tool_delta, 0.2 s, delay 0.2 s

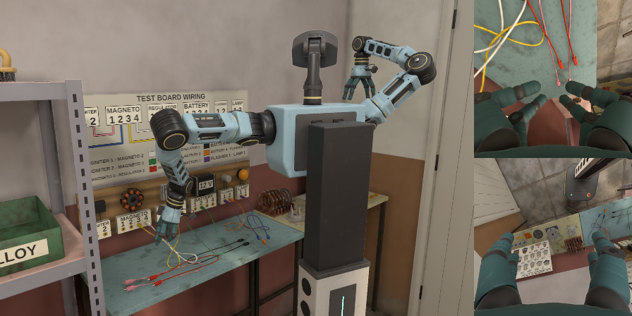R 540 67 1530, 0 100 0, -93 0 -38, 112, tips 19 -66 131, 19 66 131, -19 66 131, -19 -66 131. L -275 557 1139, -33 94 -10, 31 0 -95, 29, tips 19 23 109, 19 -23 109, -19 -18 132, -19 18 131. Base. Camera 692, 0 22 98, 100 1 0

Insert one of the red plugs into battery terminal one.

R500501500500500500500 L507515569485500463501t500501500i500499500m500500500r500500501 B500500500
